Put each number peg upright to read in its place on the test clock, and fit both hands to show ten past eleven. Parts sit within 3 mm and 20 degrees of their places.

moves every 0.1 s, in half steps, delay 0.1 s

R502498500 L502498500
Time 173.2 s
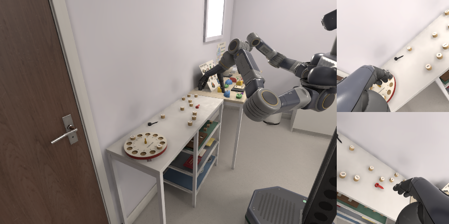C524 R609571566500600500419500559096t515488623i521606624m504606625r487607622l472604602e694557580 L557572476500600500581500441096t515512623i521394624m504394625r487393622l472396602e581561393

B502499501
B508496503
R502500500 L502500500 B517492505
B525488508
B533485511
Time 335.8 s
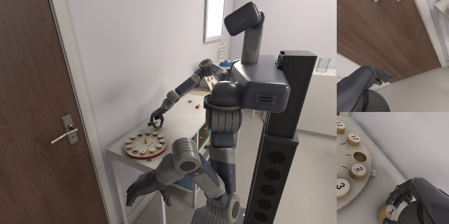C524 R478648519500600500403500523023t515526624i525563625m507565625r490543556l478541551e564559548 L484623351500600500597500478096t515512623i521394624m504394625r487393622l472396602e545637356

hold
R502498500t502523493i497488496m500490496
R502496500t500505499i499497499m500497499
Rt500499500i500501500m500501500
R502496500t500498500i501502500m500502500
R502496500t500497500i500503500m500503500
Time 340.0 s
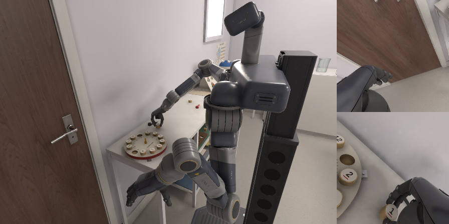C524 R479644519500600500409500542024t515525624i524564626m506565625r490540562l479539556e563558547 L484623351500600500597500478096t515512623i521394624m504394625r487393622l472396602e545637356

R477444475500494500500t504527491r500500497l500500498e480462486
R457450457500490500500t504528491m499487495l500500498e461474478
R441466443500486500500r500501497l500501498e444492472
R434484433500484500500l500501498e433506466
R431496430500484500500e429516460
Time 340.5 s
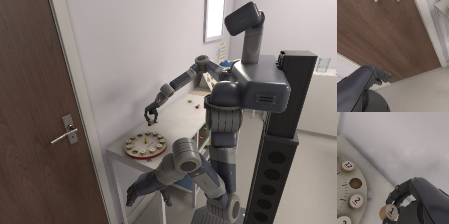C524 R466633507500600500405500533023t515526624i525563626m506565625r490541558l479540553e552553541 L484623351500600500597500478096t515512623i521394624m504394625r487393622l472396602e545637356

R433508431500486500500t504529490i496485495r499501498l500501498e432520458
R442520440498488500500t505531489i496484494m500486494e438526457
R454532453500490502500t505534487i496482493m500484493l500501499
R475538473500494502500t505534486i497481493r500502499
R493534491
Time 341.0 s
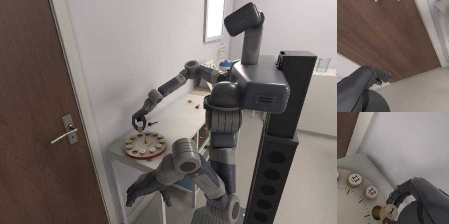C524 R452638493501600500403500523023t515526624i524564626m506565625r490542556l478541551e538558532 L484623351500600500597500478096t515512623i521394624m504394625r487393622l472396602e545637355

R500520500
hold
hold
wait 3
R504498502
hold
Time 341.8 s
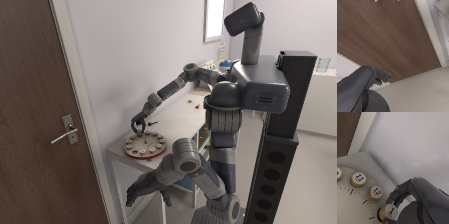C524 R451642493500600500403500523023t515526624i524564626m506565625r490543556l478542551e537562531 L484623351500600500597500478096t515512623i521394624m504394625r487393622l472396602e545637355

R502498502
hold
hold
R502500500
R502504500496504502500
R500506500494508503500
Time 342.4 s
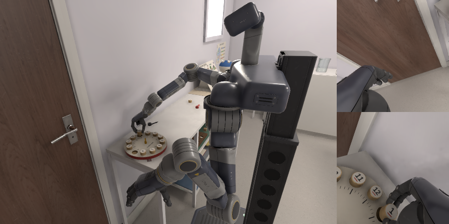C524 R451643493500600499403500524023t515526624i524564626m506565625r490543556l478542551e537562531 L484623351500600500597500478096t515512623i521394624m504394625r487393622l472396602e545637355

R502508500
R502510500498502500500
R502510500
R502508500
R502510502
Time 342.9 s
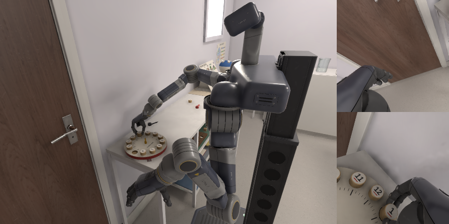C524 R451645493499600497404500526023t516526624i524564626m506565625r490543556l478542551e537564531 L484623351500600500597500478096t515512623i521394624m504394625r487393622l472396602e545637355

R502514502
R502512502e498504498
R502512502e496504497
R502514502e498506498
R502518502e498506496
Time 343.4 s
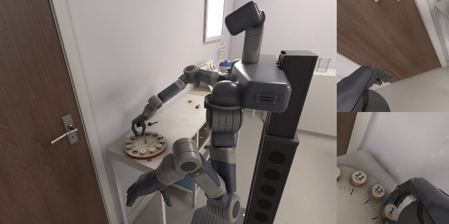C524 R451646493499600497404499526023t516526624i524564626m506564625r490543556l478542551e537565531 L484623351499600500597500478096t515512623i521394624m504394625r487393622l472396602e545637356

R502518502
R504518502
R504520502
R504522502
R504526502
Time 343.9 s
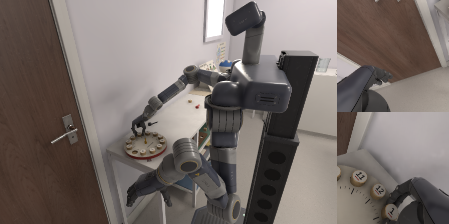C524 R451647493498600497404499526023t516525624i524563625m506564624r490543556l478542551e536566530 L484623351499600500597500478096t515512623i521394624m504394625r487393622l472396602e545637356

R500500502500500500500
R502500502
hold
hold
hold
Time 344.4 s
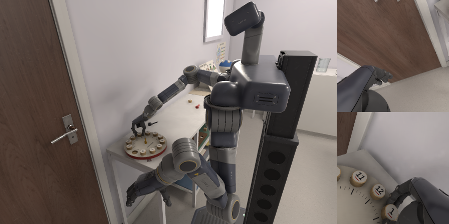C524 R451647493498600497403499526023t516525624i524563625m506564624r490543556l478542551e537566531 L484623351500600500597500477096t515512623i521394624m504394625r487393622l472396602e545637355

hold
R504500502500500498500t502525492i498488496m499490496
R504500502500500496500t500508499i499496499m500497499
R504498502t500499500i500501500m500501500
R504494502t500498500i500502500m501502500
R504482502502500500500t500497500i500503500m500503500
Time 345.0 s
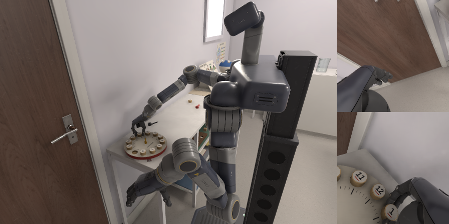C524 R451647493500600497403500526026t516524624i524564626m506565625r490543556l478542551e536565531 L484623351500600500597500478096t515512623i521394624m504394625r487393622l472396602e545637356

R504466502t500496500i500504500m500504500
R509450511502504500500t500491500i500513499m500512500r500499502l501498503e509464505
R519444528504508500500t499494500i499512499m500509500r500498506l501498505
R537456554504516498500i499508499r500498504l500499504
R554474578502522498500t499500500i499501500r500499506l500499502e551474538
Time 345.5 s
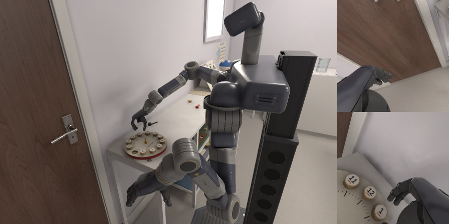C524 R454636497500600500405500530046t515516624i524577625m506576625r490541560l479540554e541557534 L484623351500600500597500478096t515512623i521394624m504394625r487393622l472396602e545637355

R561488591500526500500r500499505l500500502e561474541
R564496595500528500500t500501500e563484539
R564498593500528500500e565488535
R563498591500526500500m500501501r500500501l500500502e562488529
R563500591500526498500r500500501e561488525
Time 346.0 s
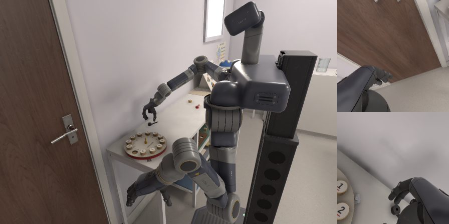C524 R469634520500600500414500551046t515516624i523577625m506577625r490540565l478539557e555552543 L484623351500600500597500478096t515512623i521394624m504394625r487393622l472396602e545637356

R562498593500526498500e561490521
R562498593502528500500l501500501e558492517
R563500591502528500500l501500501e563508519
R563500591500526500500e571520520
R564500593500526500500
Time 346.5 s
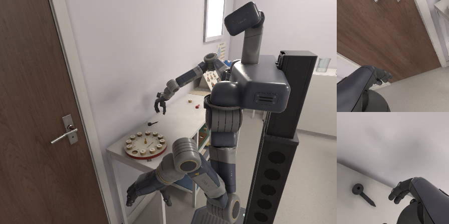C524 R485634545501600500430500572046t515516624i523577625m506578626r490540566l479539559e573551549 L484623351500600500597500478096t515512623i521394624m504394625r487393622l472396602e545637356

R562498593500528500500
R561498591500528500500e545498503
R561498591502526500500e544494501
R561498591502526500500e538498499
R563498591500528500500e536504500
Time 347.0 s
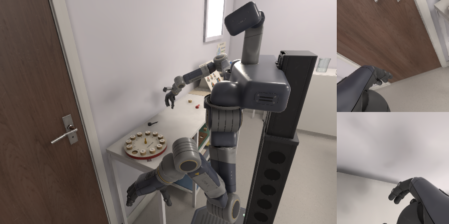C524 R504633574500600500453500588046t515516624i523577625m506578626r490540566l479539559e591552551 L484623351500600500597500478096t515512623i521394624m504394625r487393622l472396602e545637356

R563498591500528500500e530502498
R563498591500526500500e524504499
R561498591502526500500e518508500
R561498591502528500500e512510501
R563498591502528500500e508512501
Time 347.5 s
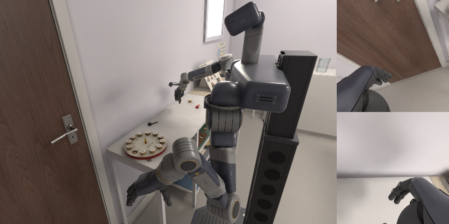C524 R519633597500600500474500597046t515516624i523577625m506578626r490540566l479539559e597553551 L484623351500600500597500478096t515512623i521394624m504394625r487393622l472396602e545637355

R563498591502526500500e504514502
R561498589500526500500
R561500589500528500500
R559502590502526500500
R554512580502524500500e468530506
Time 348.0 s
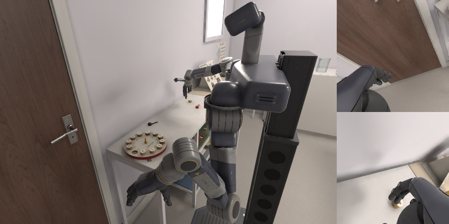C524 R538634625500600499503501600046t515516624i523577625m506578626r490540566l479539559e597561552 L484623351500600500597500478096t515512623i521394624m504394625r487393622l472396602e545637355

R549520569502522500500
R532528545502514500500
R517530522502508500500
R507518509
hold
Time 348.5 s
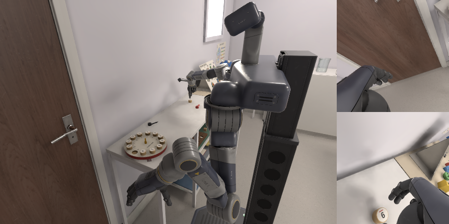C524 R547640638500600499517500599046t515516624i523577625m506578626r490540566l479539559e590568552 L484623351500600500597500478096t515512623i521394624m504394625r487393622l472396602e545637355

hold
hold
hold
hold
R500498496
hold
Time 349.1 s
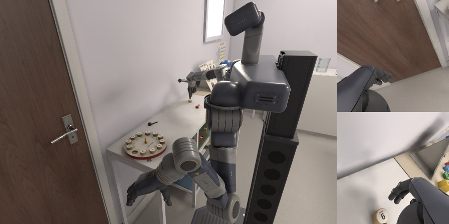C524 R547641639500600500517500599046t515516624i523577625m506578626r490540566l479539559e590569552 L484623351500600500597500478096t515512623i521394624m504394625r487393622l472396602e545637355

R502496496
hold
hold
hold
R502514496t500505500i500495500m500494500
R501530494
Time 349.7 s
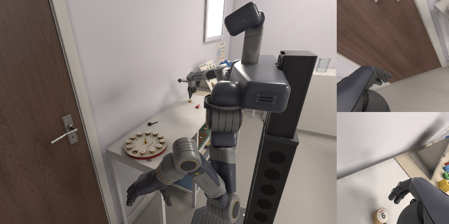C524 R547641638500600500517500599046t515516624i523577625m506578626r490540566l479539559e590568552 L484623351500600500597500478096t515512623i521394624m504394625r487393622l472396602e545637355

R499534494m500494500
R500530496t500504500i500496500m500494500
R502518498t500504500i500496500m500494500
R502506498i500496500m500494500
Rt500504500i500496500m500494500
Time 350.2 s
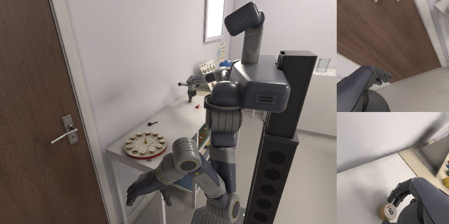C524 R547649638500600500517500599030t515523624i523569625m506567626r490540566l479539559e589573552 L484623351500600500597500478096t515512623i521394624m504394625r487393622l472396602e545637355

R500498498t500504500i500496500m500494499
Rt500499500i500495500m500499499
Rt500506499i500498500m500496499
Rt502520495i499493498m499490496r500500498l500500498
R502496498t503533489i498488496m499485494r500500497
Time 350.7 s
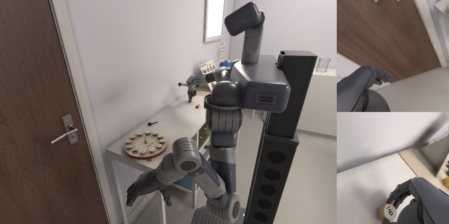C524 R547649638500600500517500599027t515523625i524566626m506564625r490540566l479539559e589573552 L484623351500600500597500478096t515512623i521394624m504394625r487393622l472396602e545637355

R502484498t502526492i499489497m499488495l501500497
R500470498t502526492i499487496m500487495r500500497
R499452494500498500500t502525492r500500497l501501498e508466503
R499444488500496500500l500500498
R499460490r500500497l500500498
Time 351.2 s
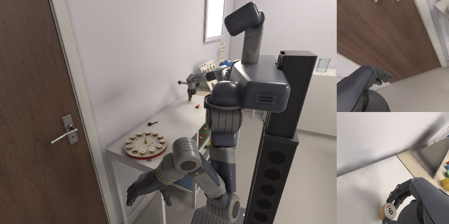C524 R546643637501600500516500599024t516526624i524566625m506563626r490540562l479540556e590569552 L484623351500600500597500478096t515512623i521394624m504394625r487393622l472396602e545637355

hold
Rr500500497l500501498
hold
R497494494500496500500
R486478471500486500500r500501498l500501498
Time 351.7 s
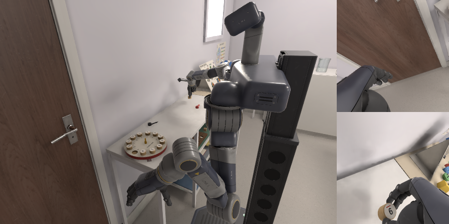C524 R546639637500600500515500599024t516526624i525566625m506563626r490540558l479540553e592566552 L484623351500600500597500478096t515512623i521394624m504394625r487393622l472396602e545637355

R473466447500474500500
R467470429500466500500e547464492
R465482424498462500500t502527491i497487496m499486494r499501499e541468491
R462492422498462500500t503530489i497485495m499484493r499502499e533478492
R463498424500462502500t502529490i497486495m499485493e529484492
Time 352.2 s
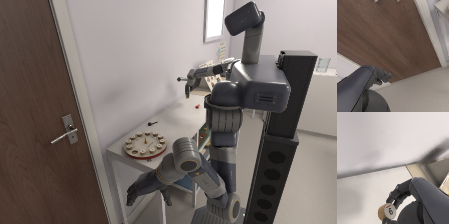C524 R539633623501600500490500600024t516526624i524566625m506563626r490541557l478541551e602558551 L484623351500600500597500478096t515512623i521394624m504394625r487393622l472396602e545637356

R463498424500462502500t502525492i498487496m500487495
R463498424498464500500t502528490i498486495m500485494
R463498424498464500500t502525492i498488496m500487495
R463498424500462500500r500501500e510494497
R463498424500462500500e506492497
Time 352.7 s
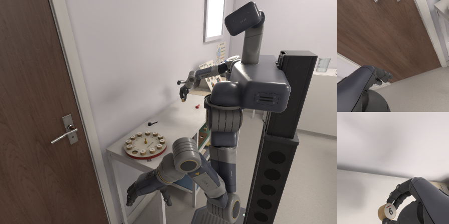C524 R528633602500600500456500590023t516526624i524566625m506563626r490542556l478541551e609556549 L484623351500600500597500478096t515512623i521394624m504394625r487393622l472396602e545637356

R463498424498462500500e504492498
R463498424498462502500e500500500
R463498424500464500500e500500500
R463498424500464500500e492504503
R463498424498462500500e490502503
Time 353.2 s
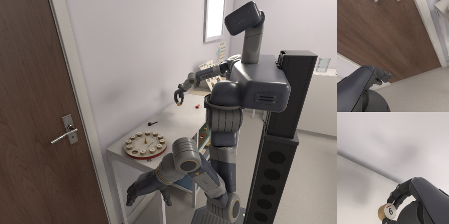C524 R517633579501600500425500566024t516526624i523566625m506563626r490543556l478541551e609555549 L484623351500600500597500478096t515512623i521394624m504394625r487393622l472396602e545637356

R465500426498462500500e486502504
R465500426500464500500e482502504
R463498424500464502500t500525491e483508506
R463498424500462502500e477510507
R463498424498462500500e473510507
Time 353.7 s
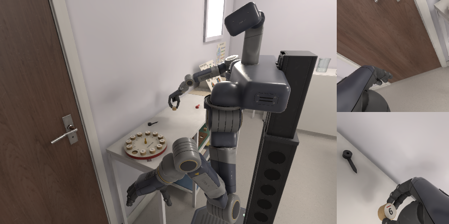C524 R507633561500600500408500539024t516526624i523566625m506563626r490543556l478541551e606555550 L484623351500600500597500478096t515512623i521394624m504394625r487393622l472396602e545637356

R463498424498462500500e471514508
R463498424500462500500e463512507
R465500426500464500500e463516507
R465498426500464500500e463520507
R463498426500462500500e456522505
